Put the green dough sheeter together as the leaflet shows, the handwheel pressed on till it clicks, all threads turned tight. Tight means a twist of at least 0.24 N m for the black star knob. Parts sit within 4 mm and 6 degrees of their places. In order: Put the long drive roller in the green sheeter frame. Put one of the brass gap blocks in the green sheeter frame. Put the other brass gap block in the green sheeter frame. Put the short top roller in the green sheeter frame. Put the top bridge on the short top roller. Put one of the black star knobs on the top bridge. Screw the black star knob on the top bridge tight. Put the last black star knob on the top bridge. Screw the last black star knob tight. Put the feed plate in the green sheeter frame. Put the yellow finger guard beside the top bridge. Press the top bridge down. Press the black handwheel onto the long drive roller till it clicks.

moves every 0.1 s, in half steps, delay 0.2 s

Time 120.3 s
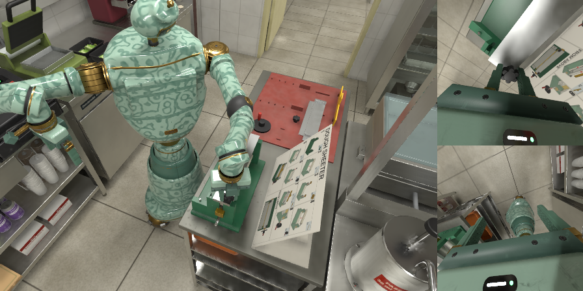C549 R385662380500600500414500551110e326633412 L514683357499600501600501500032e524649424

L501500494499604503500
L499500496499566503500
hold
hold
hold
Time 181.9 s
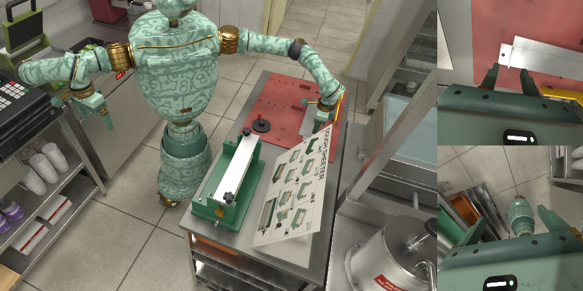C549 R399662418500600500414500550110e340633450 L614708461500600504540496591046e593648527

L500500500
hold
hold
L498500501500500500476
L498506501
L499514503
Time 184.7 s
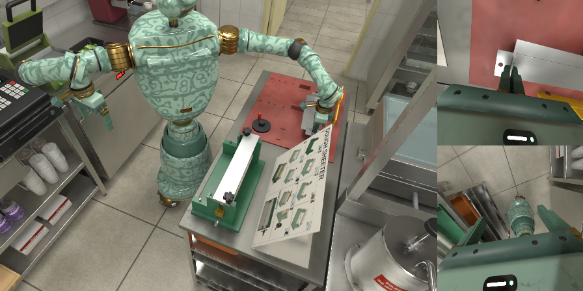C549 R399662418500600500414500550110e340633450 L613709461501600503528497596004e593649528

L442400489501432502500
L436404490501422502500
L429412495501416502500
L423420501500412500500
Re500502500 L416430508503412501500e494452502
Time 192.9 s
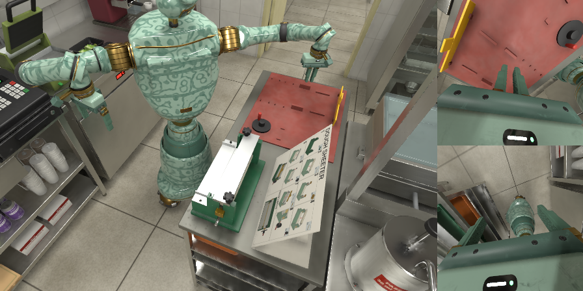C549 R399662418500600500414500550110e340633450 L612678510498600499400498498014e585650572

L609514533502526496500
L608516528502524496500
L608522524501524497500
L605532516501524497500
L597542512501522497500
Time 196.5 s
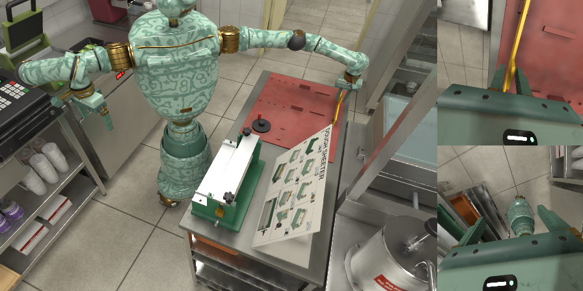C549 R399662418500600500414500550110e340633450 L660711516500600500408500540024e594645542

hold
hold
hold
L501490502
L501476502
L496452498
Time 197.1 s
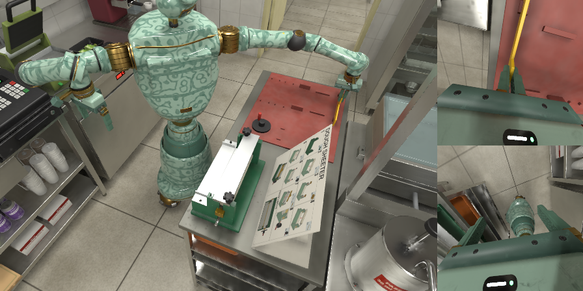C549 R399662418500600500414500550110e340633450 L660711516500600500408500540006e594645542

L487428492
L469420480
L447426464499500498500
L429436452
L419446444499500498500
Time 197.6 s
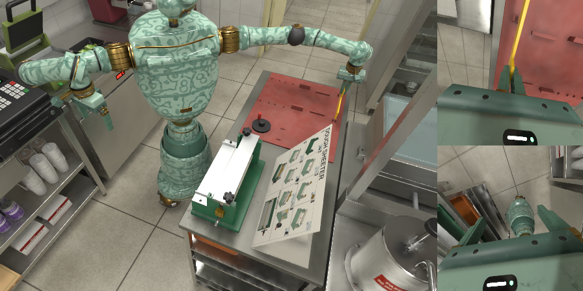C549 R399662418500600500414500550110e340633450 L656696513501600500408501540006e593641548

L415454442499500498500
L411460440499498498500
L411464440
L410466438500500500500
L410468438499500498500
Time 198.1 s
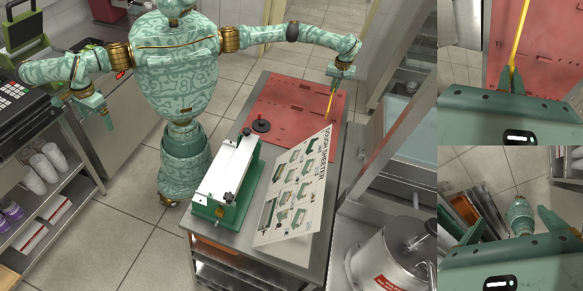C549 R399662418500600500414500550110e340633450 L637684499504600499408504539006e592642557

L410470438499500498500
Re501500502 L409472436499500498500e505478468
L409474436499500498500
L409472436498500497500
L407474437501500497500
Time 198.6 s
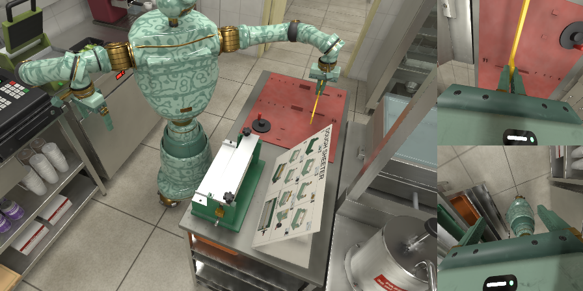C549 R399662418500600500414500550110e340633449 L612676482507600498408507539006e593639552

L409474436501500497500e497458442
L409476436498500497500e495450438
L410474438498500497500
L407474437499500498500
L407476437499500498500
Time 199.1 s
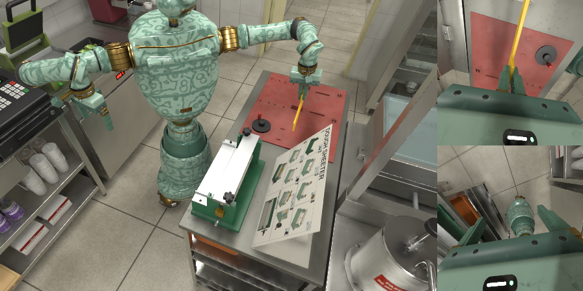C549 R399662418500600500414500550110e340634449 L588669465511599498408511538006e593630538

L406478436498500497500
L409478436499500496500
L410478438498500497500
L410480438498500497500
L409480436
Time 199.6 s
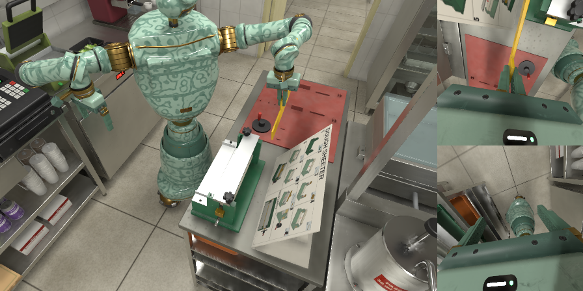C549 R399662418500600500414500550110e340633449 L566664450514599498409514538006e587618517

L407480435499500498500
L407482435498500497500
L407484435498500497500
L407484435498500497500
L409486433498500497500
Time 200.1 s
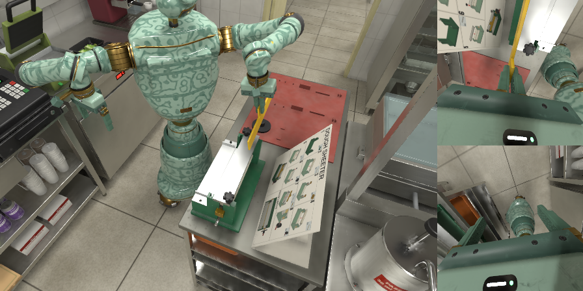C549 R399662418500600500414500550110e340633449 L543659433518598497409517537006e572608496

L411488432498500497500
L414492433
L412496431498500497500
L420508431
L434522434
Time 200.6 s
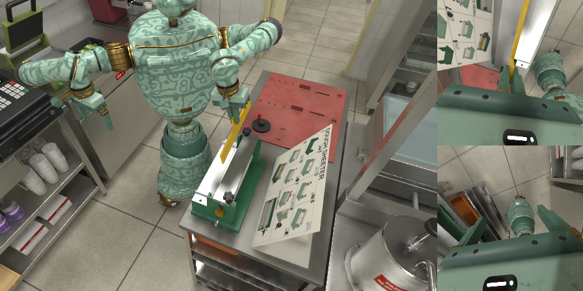C549 R399662418500600500414500550110e340633449 L517656414521598497409520537006e548605477

L462534448
L494544466499500498500
L512544482
L516534492
L511520495
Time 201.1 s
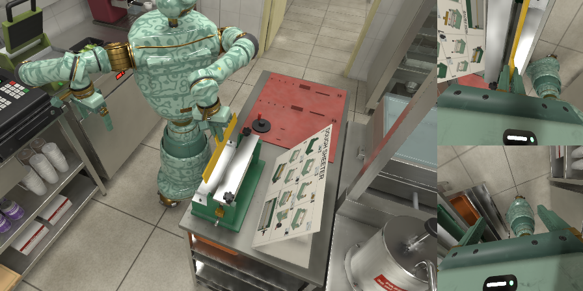C549 R399662418500600500414500550110e340634449 L506664400523597497410522537006e528614466

L506510498
L503506501
hold
hold
hold
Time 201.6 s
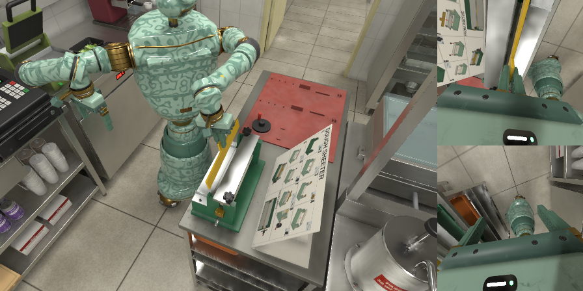C549 R399662418500600500414500550110e340634449 L508668399523597497410522537006e530617465

L504504499
L509512496499502498500
L514518495
L514518495
L511516498
L504514499
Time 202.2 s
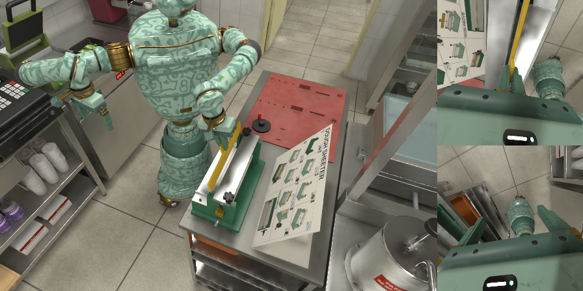C549 R399662418500600500414500550110e340634449 L511671398523597496410523537006e531619465

L501510502
L498508501498502501500
L498504501501502504500
L503502501504500509500
L509500499508500516500
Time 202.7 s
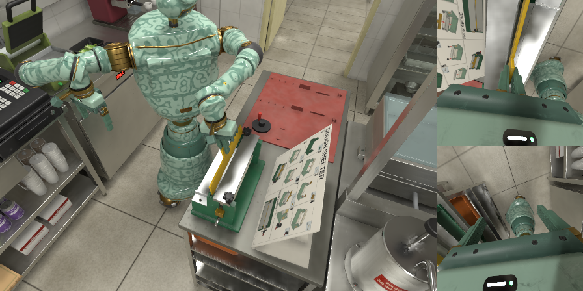C549 R399662418500600500414500550110e340634449 L511675398523597496410522538006e532621464

L512500497509500520500
L513500494507500517500
L508500494503500512500
L506502494
L504504492497502502500
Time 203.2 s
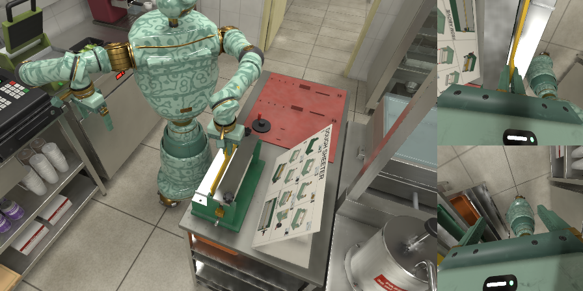C549 R399662418500600500414500550110e340634449 L513675397508600502408506539006e534624464

L504508495496502501500
L507512500494502502500
L506514501
L506512501498500501500
L506508501
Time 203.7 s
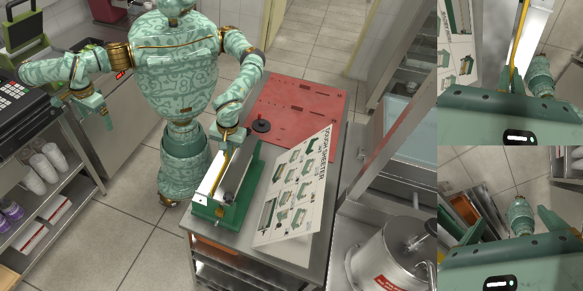C549 R399662418500600500414500550110e340634449 L514677396503600500408503539006e535626464

hold
hold
L506506501500500500500
L506514501502498503500
L507518503502498503500
L507520503501500502500
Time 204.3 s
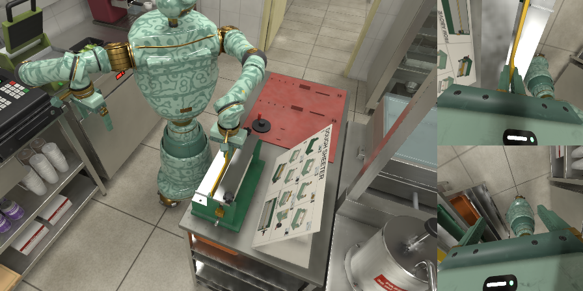C549 R399662418500600500414500550110e340634449 L514679396502600500408502539006e537627464

L507520503
L507518503502500499500
L507516503
L507514503
hold
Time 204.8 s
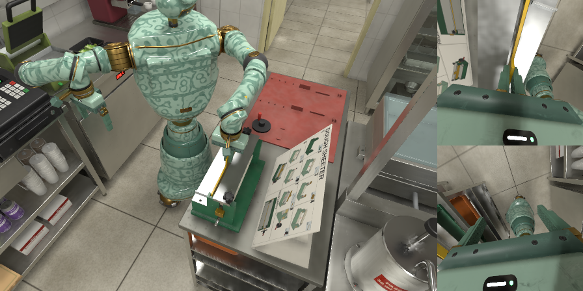C549 R399662418500600500414500550110e340634449 L514684396498600502408498538006e539630464

hold
hold
L504506502501500497510
L504504502
L501500502
L502496499
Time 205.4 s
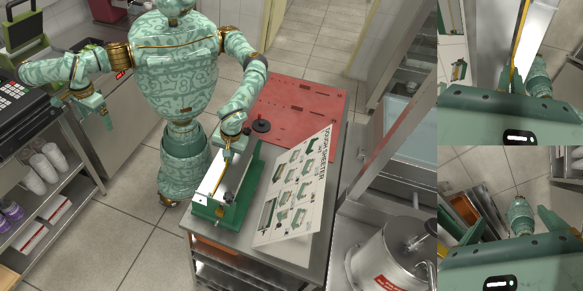C549 R399662418500600500414500550110e340634449 L514685396498600502408498538006e538631464

L500484500
L498466504
L499440506500498500500
L504418509500494500500
L516414528500492500500
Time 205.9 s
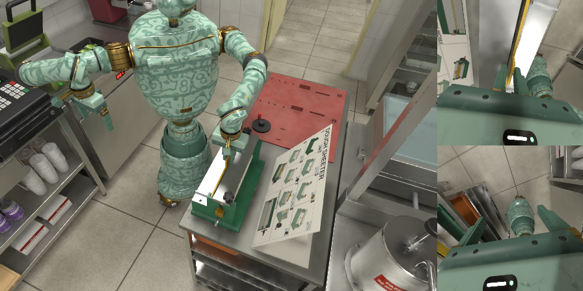C549 R399662418500600500414500550110e340634449 L514682396499600502408499538016e538629464

L531424549500490500500
L547442570500488500500
L556460583499486498500
L559478588500484500500
L559488591500484500500
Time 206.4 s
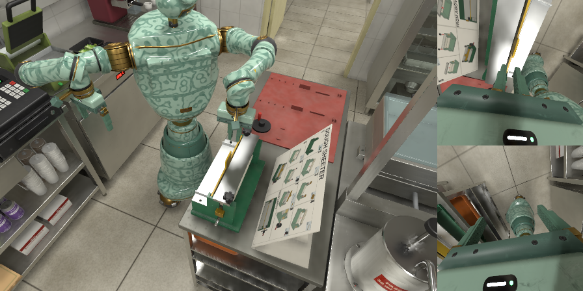C549 R399662418500600500414500550110e340634449 L520662405499600501405499531016e548617471

L559494591500486500500
L557498587500488500500
L548506574503488501500
L538512559503492501500
L526516538503496501500
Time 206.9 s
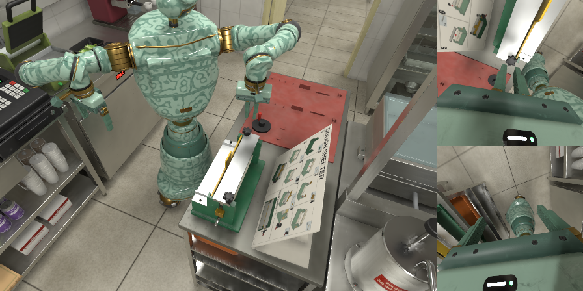C549 R399662418500600500414500550110e340634449 L535659428500600498402500519016e570612491

L516516523502496499500
L508514512
L502510506
L499506503
hold
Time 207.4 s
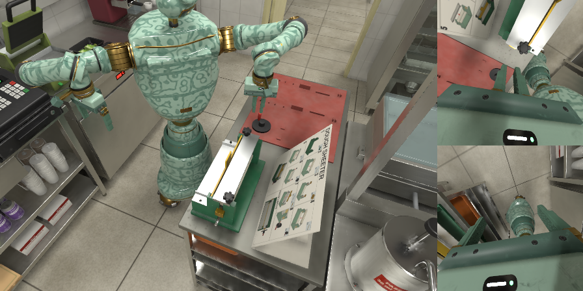C549 R399662418500600500414500550110e340634449 L541662437500600499401500514016e577613499

hold
B500500501
B499500507
B498499518
B496497532
B495496545
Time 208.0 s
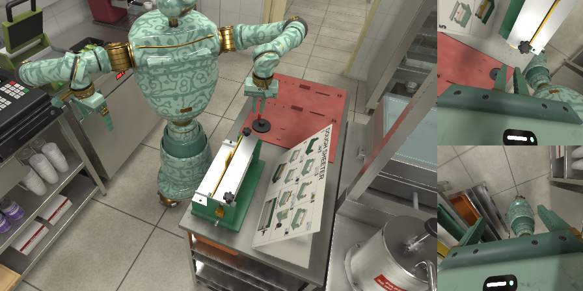C549 R400662417500600500413500550110e341634449 L542663438501600500401501513016e578614501

B494496555
B493495564
B492494571
B492494576
B492494578
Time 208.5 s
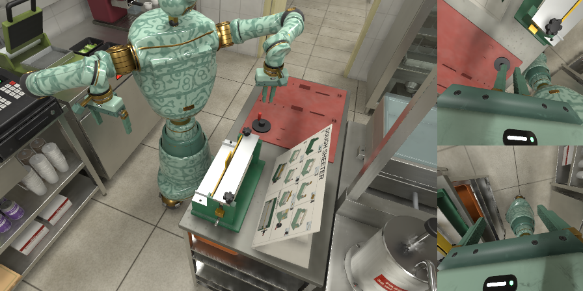C549 R418662412500600500406500534110e354634432 L554663456500600500400500496016e579614524

B491494577
B491494574
B492495568
B494495560
B495496548
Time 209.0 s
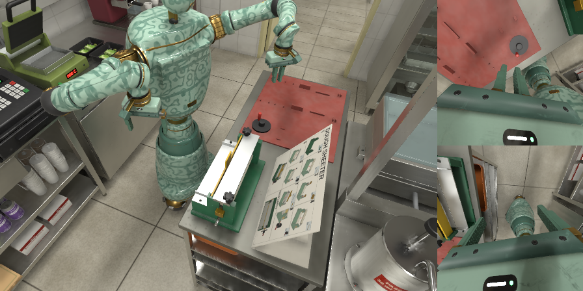C549 R448662410500600500400500507110e381634412 L566663490500600500405500469016e571614562

B496497536
B497498523
B499499510
hold
hold
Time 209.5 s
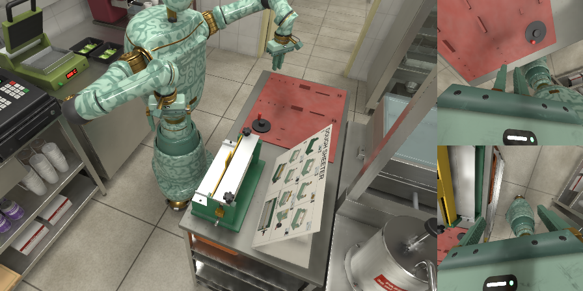C549 R465662412500600500400500491110e399633403 L569663510501600500411500454016e562614582

hold
hold
R500484502500508500460
R506470504498518500460
R525460517498530500460
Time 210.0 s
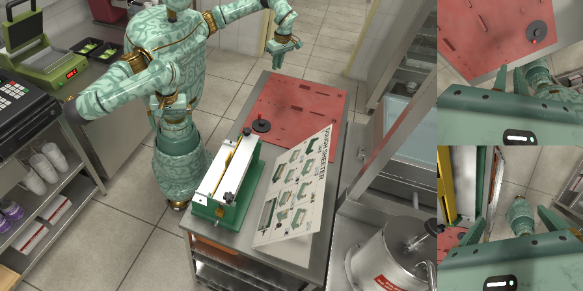C549 R466662412500600500400500490110e399634403 L569663511501600500412500453016e562614583

R549460533496544500480
R571476546496558500500e588470491
R584498553496570502500e598476493
R588514557496576502500e606488497
R588522559496582502500e612498503
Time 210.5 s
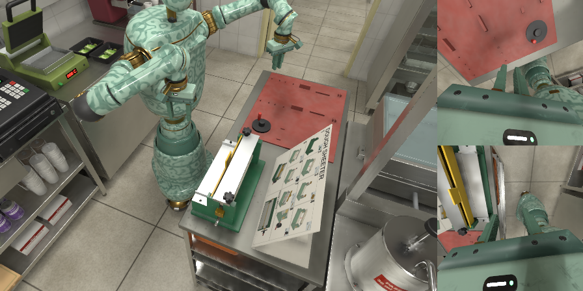C549 R475654418499600497403500523050e412628401 L569663511501600500412501453016e562614583

R584528559496586502500e608502511
R582530556496586504500e605502519
R580532554496588504500e601508525
R580534554498588504500e599522529
R578536554500588504500e591524533
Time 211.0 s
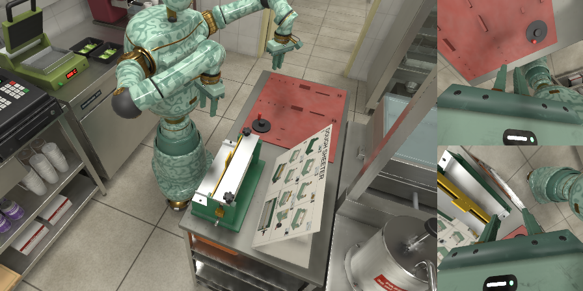C549 R498659433492600496445499583050e441626403 L569663511501600500412501453016e562614582

R576536554500588506500
R576536554500588506500
R576540554502588504500e571542540
R578542556504590504500
R578542556504588504500
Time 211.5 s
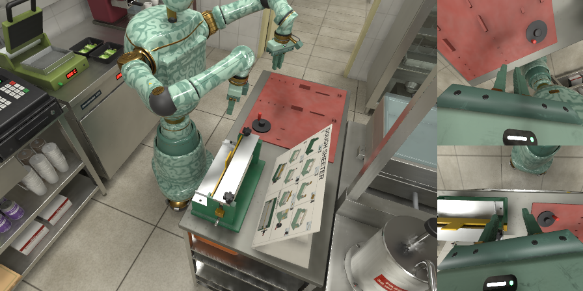C549 R519668447485599503522500598050e465632413 L569663511501600500412501453016e562614583

R580548556504586504500e557552550
R582552556506586502500
R580554554506584502500
R576560552506580500500
R571570548504574500500e526558551
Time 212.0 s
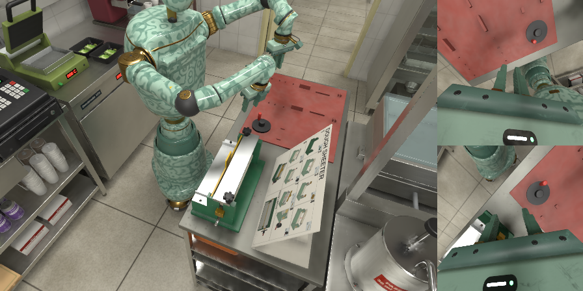C549 R540680462489598517586501552050e481645426 L569663511501600500412501453016e562614582

R561574544504566498500e519556545
R541570531504552498500e507550528
R521560519504538498500e498542512
R510544506502520498500
R502530502500508498500
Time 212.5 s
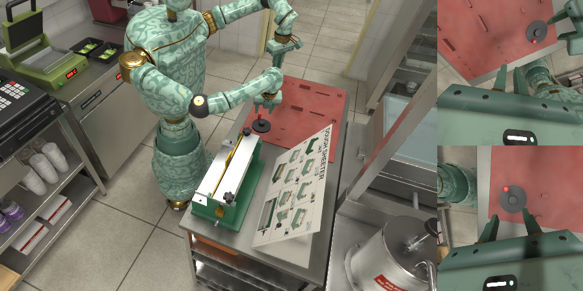C549 R556698474501597524600501492050e488659439 L569663511501600500412500453016e562614582

R500518502
R500510500
hold
hold
hold
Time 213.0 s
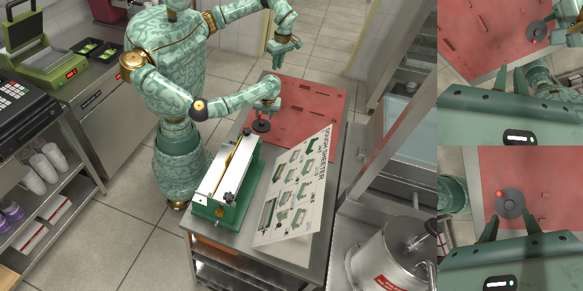C549 R558705475504597525598500482050e487663440 L569663511501600500412500453016e562614583

hold
hold
R498498502
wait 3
R500506504
R500516508
R500532514
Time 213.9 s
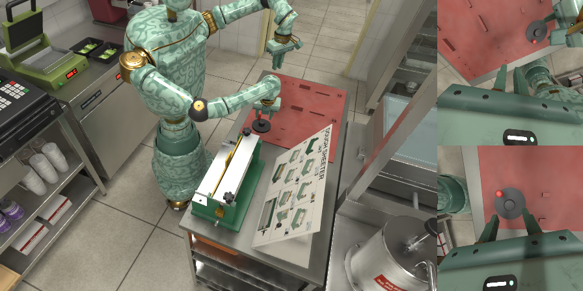C549 R558705475504597525598500482050e487663440 L569663511501600500412500453016e562614583

R499546520500502498500
R499552520
R500550514e498518508
R500538508
R500524504
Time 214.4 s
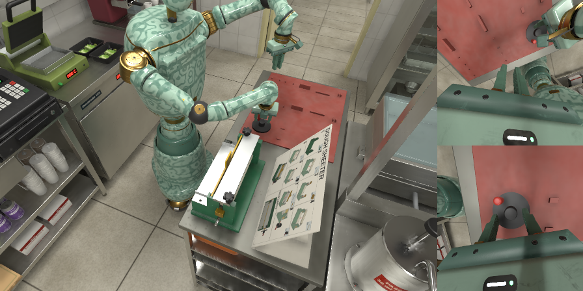C549 R558715479505597525598500482050e487669442 L569663511501600500412500453016e562614583

R500510502
hold
R500500500
hold
R498498500500500500460
R498498500500500500460
R500498500500500500462
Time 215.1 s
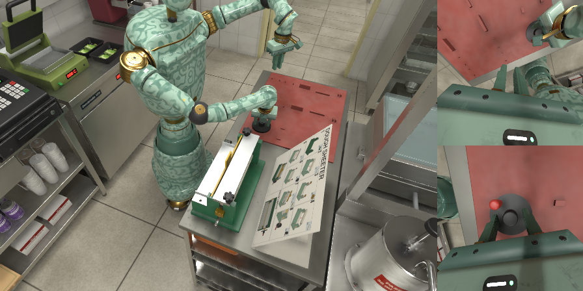C549 R558721480505597525598500481050e487671443 L569663511501600500412500453016e562614583

hold
hold
R498486500
R498470500
R498442500
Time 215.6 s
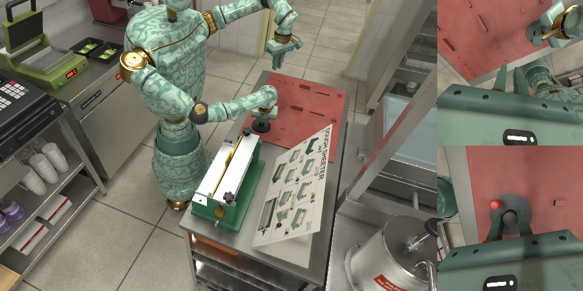C549 R558721480505597525598500482028e487671444 L569663511501600500412500453016e562614583

R498420502
R498408500
R498408502
R500422500
R500440502
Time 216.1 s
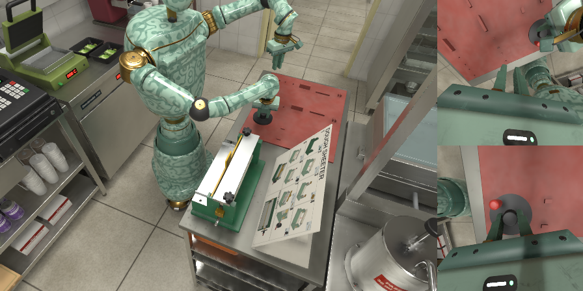C549 R558705480505597525598499481028e488662441 L569663511501600500412500453016e562614583

R498462502
R498480500
hold
R500502500
hold
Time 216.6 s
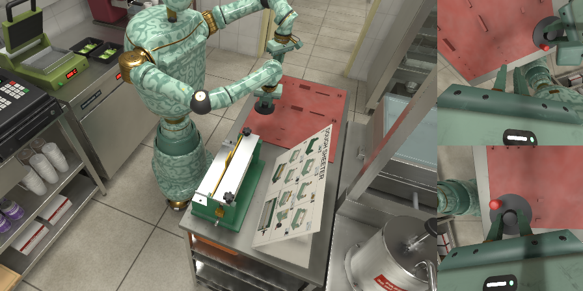C549 R558691480505597525598500481028e490654440 L569663511501600500412500453016e562614583

hold
hold
B500499501
B501494506
B503484514
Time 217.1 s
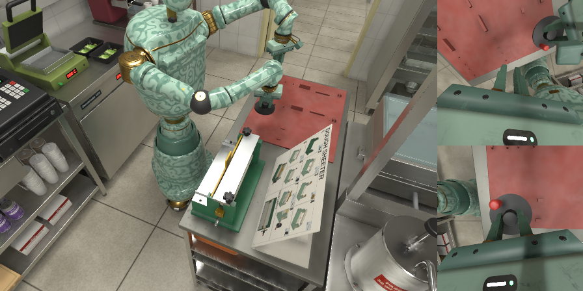C549 R558692480505597525598500481028e490654440 L569663511501600500412500453016e562614583

B506472524
B509461532
B511452540
B513444547
B515439552
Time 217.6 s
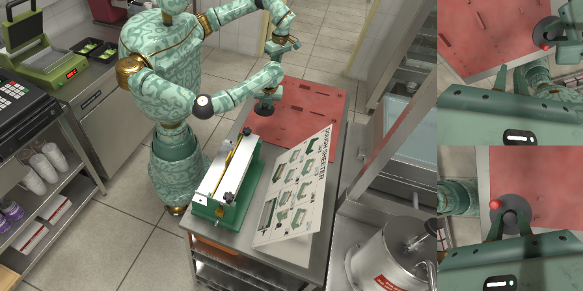C549 R557692477503597525599500489028e492654433 L566663508501600500416500446016e555614580

B516436555
B516434556
B515436553
R498498499 B514442549
B512448544
